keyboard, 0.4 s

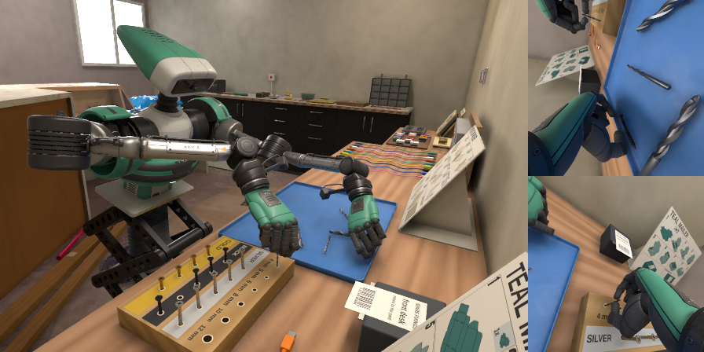R 41 358 562, 1 99 -12, 64 -10 -76, 0, tips 17 34 106, 19 54 108, 7 44 68, -10 42 60, -21 40 55. L 279 412 667, 50 81 -30, 52 -1 85, 16, tips 17 -25 106, 17 -69 107, 6 -43 74, -10 -40 66, -22 -39 60. Base. Camera 426, 1 32 95, 100 -4 0

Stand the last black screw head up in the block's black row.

R> a2 r38 w21 q3 z14 thumb 0 -6 0 index -1 10 -1 middle 0 -1 5 ring 0 -1 4 little 0 -1 4 L> f9 w1
